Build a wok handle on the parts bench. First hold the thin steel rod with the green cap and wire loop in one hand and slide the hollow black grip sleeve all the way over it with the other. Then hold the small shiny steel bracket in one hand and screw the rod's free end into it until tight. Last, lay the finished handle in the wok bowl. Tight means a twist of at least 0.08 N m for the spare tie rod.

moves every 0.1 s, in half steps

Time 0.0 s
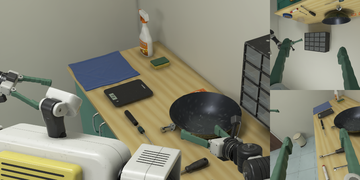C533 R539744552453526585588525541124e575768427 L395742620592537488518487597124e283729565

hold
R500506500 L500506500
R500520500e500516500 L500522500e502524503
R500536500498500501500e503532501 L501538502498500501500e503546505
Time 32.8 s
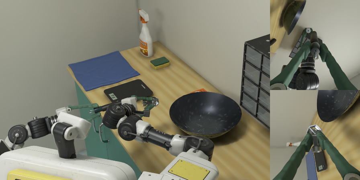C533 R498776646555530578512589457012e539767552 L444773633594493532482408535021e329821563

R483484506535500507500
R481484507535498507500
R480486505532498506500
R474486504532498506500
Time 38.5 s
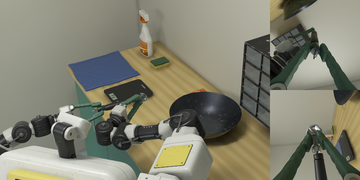C533 R487771646552500585505600498012e530744558 L447773635595495532473433569021e306792576

L502500499550498516500
hold
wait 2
L500500500500500500519
hold
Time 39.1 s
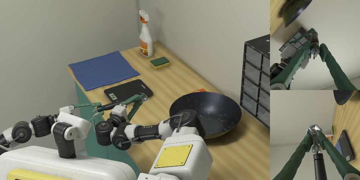C533 R487771646552500585505600497012e530744558 L447773634595494532476422558021e306792576

hold
hold
hold
hold
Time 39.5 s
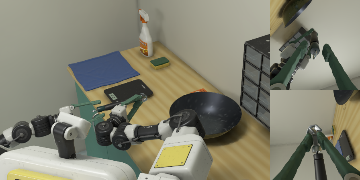C533 R486771646552499586505600498012e530744558 L447773635595494532476422558041e306792576

L500500500480502494500
L500500500445504482500
L500500500421504474500
L500500500414504471500e505510497
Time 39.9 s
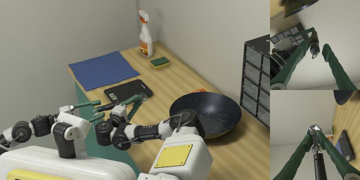C533 R487771646552499586505600498012e530744558 L447773635595495532471444578041e307793576

L502500499414506471500
L502500499412506472500
L500500500413506473500
L498500501415504472500
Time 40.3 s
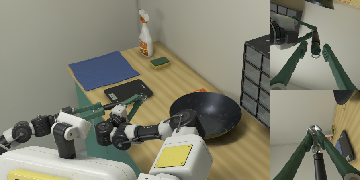C533 R487771646552499586505600498012e530744558 L447773635595495531470520593041e308796575

L500500500412504472500
L502500499412506472500
L500500500414506471500
L500500500414504471500
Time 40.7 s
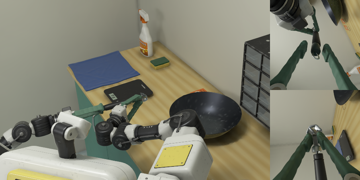C533 R487771646552499586505600498012e530744558 L447773635595494531485579559041e310800573

L500498500413504473500
L500500500413506473500
L500500500414506471500
L500500500414504471500
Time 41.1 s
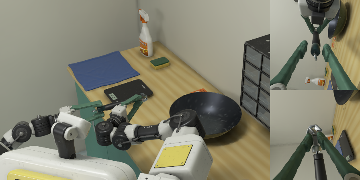C533 R487771646552499586505600498012e530744558 L447773634595494531504600505041e313804572

L500500500413504473500
L500502500413506473500
L500500500414506471500
L500498500414506471500
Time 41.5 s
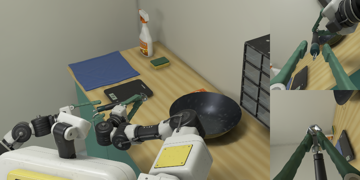C533 R487771646552499586505600498012e530744558 L447773634595494531526572436041e316808570

L500500500413506473500
L500500500413504473500
L500500500412504472500e511512495
L500500500412506472500
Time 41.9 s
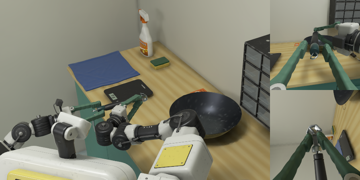C533 R487771646552499586505600498012e530744558 L447773634595495532532510406041e319811569

L500500500414506471500
L500500500414506471500
L500500500413506473500
L500500500413506473500
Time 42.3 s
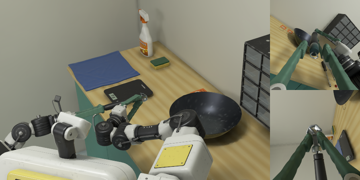C533 R487771646552499586505600498012e530744558 L447773635595494531524450417041e323814568

L500498500414504471500
L500500500414504471500
L500500500413506473500
L500500500413506473500
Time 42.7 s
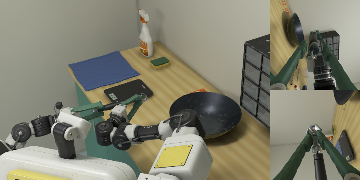C533 R487771646552499586505600498012e530744558 L447773634595494531506406466041e327817567

L500500500433504478500
L502500499469502488500
L500498500493500497500
L500500500
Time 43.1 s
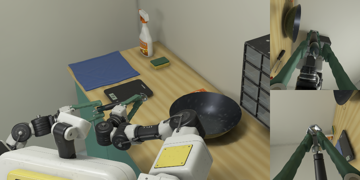C533 R487771646552499586505600498012e530744558 L447773635595494531492400505041e330819566

hold
hold
L503502501501504502500
L504502502499504503460
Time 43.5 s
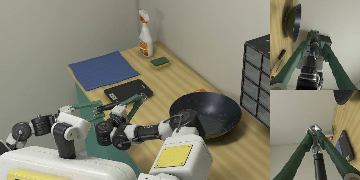C533 R487771646552499585505600498012e530744558 L447773635595495530493400505041e330818567

hold
hold
hold
hold
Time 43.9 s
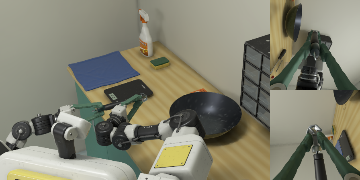C533 R487771646552500586505600498012e530744558 L448773635595496530494400505022e330818567

hold
L500500500520500506500
L500500500557498517500
L499500498580496524500
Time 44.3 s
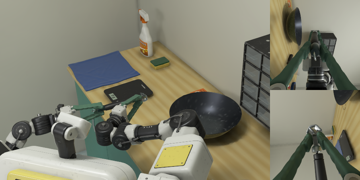C533 R487771646552499585505600498012e530744558 L448773635595495530503403476022e328817568

L499500498587496527500
L500500500587496527500
L500500500587496527500
L500500500587496527500
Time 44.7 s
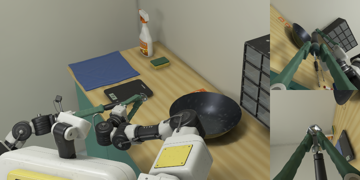C533 R487771646552499586505600498012e530744558 L448773635595495530519434427022e324814569

L499498498588496528500
L499498498588496528500
L500500500587496527500
L500500500588496526500
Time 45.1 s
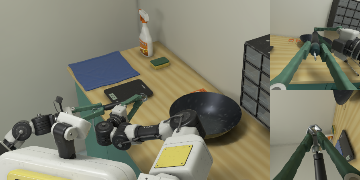C533 R487771646552500586505600497012e530744558 L448773635595496530530499405022e320810570

L500500500588496526500
L499500498587496527500
R500500500500502500500 L499500498587496527500
L500500500587496527500
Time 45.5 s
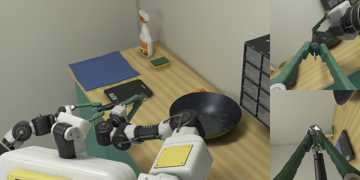C533 R487771646552500585505600497012e530744558 L448773635595495530524571434022e317807571

L500500500588496528500
L500500500588496528500e482474509
L499500498587496527500
L499500498587496527500
